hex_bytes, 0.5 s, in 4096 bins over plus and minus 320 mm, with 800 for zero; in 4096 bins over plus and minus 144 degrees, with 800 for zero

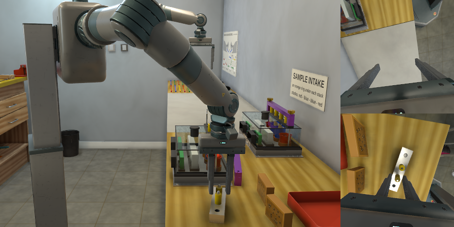R 148 433 895, 0 100 0, -100 0 0, 38. L 169 156 1889, 0 100 0, -100 0 6, 128. Base. Camera 483, 0 22 98, 100 0 0

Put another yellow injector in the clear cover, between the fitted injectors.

8018008008017F97F9FF0800800800800800800000800800800
